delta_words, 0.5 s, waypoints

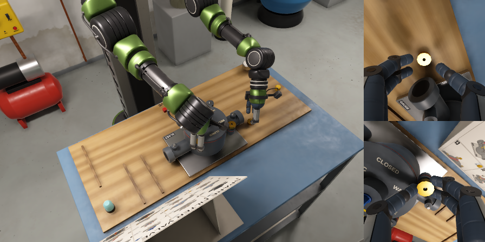R 24 751 494, -1 100 0, -27 0 -96, 17, tips 0 -18 144, 12 17 146, -12 16 146. L 233 842 662, 0 100 0, -4 0 -100, 36, tips 0 27 145, 12 -26 146, -12 -26 147. Base. Camera 903, -4 79 61, 100 5 0

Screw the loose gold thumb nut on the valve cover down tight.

R up 1 cw 53 close 15t500525487i500479491m500479491 L right 0 open 1t500500500i500500500m500501500 B500500500
